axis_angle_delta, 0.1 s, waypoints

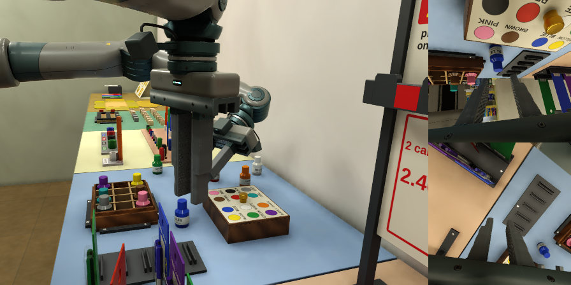R 554 -269 168, 0 0 -100, -50 87 0, 26. L 591 -49 94, -69 -43 -57, 53 -85 0, 42. Base. Camera 476 -702 353, 24 94 -25, 97 -24 3

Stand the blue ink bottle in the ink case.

right position: -0.1 0.0 0.0; rotation: -0.81 -0.59 0.00 0.3
left position: 0.0 0.0 0.2; rotation: -0.60 -0.42 -0.67 0.8; gripper: 2.8
base: 0.0 0.0 0.0
